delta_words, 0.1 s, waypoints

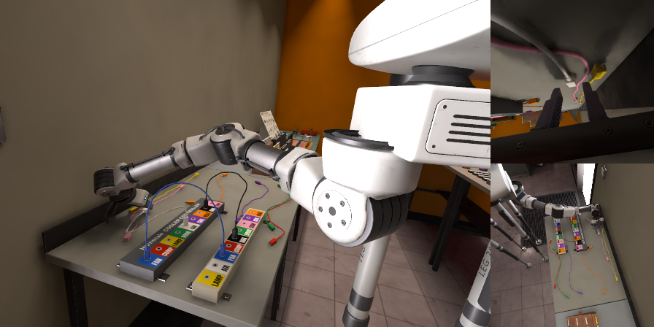R -323 419 841, 16 64 75, -98 1 20, 32. Base. Camera 449, 2 27 96, 100 -8 0

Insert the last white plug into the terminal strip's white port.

R down 9 away 2 tipaway 0 B500500500
